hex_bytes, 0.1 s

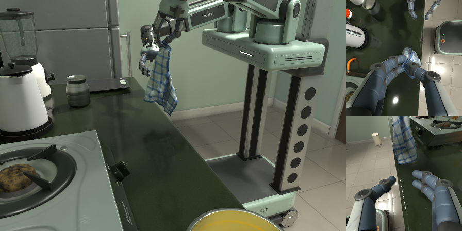R -74 307 1117, 17 47 -87, -98 1 -18, 34, tips 0 -26 145, 12 25 147, -12 25 147. L -34 159 931, -34 91 25, 91 25 33, 0, tips 0 7 147, 12 -4 148, -12 -5 148. Camera 462, 0 41 91, 100 0 0

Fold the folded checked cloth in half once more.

89C83D8918C18187E4C0A8008477F38007C87F38007C87F3800800800800800800FFF800800800800800800800800800
